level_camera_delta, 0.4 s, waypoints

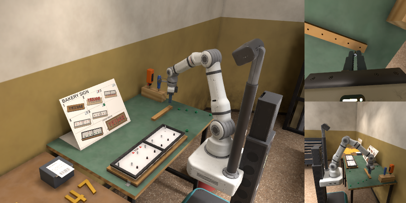R 178 870 1743, 0 100 1, 15 -1 99, 8. Base. Camera 1762, 3 45 89, 100 -6 0

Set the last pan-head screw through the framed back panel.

R477473338499479500492 B500500500
